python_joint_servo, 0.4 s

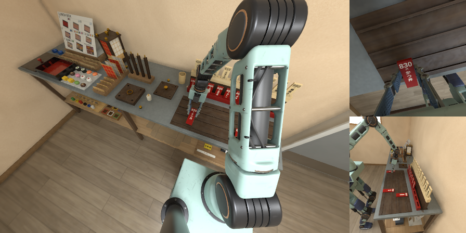R joints -25 41 1 103 6 46 20, 426 213 80, -19 0 -98, 0 -100 0, 41. Torso joints 396. Base. Camera -17 161 718, 49 20 -85, 38 -92 0
arm.servo_j([-0.433, 0.723, 0.009, 1.793, 0.109, 0.801, 0.356])
arm.gripper.move(0.041)
torso.move(0.396)
base.move(0.000, 0.000, 0.000)

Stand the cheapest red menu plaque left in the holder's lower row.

arm.servo_j([-0.389, 0.545, -0.089, 2.020, 0.021, 0.510, 0.320])
arm.gripper.move(0.032)
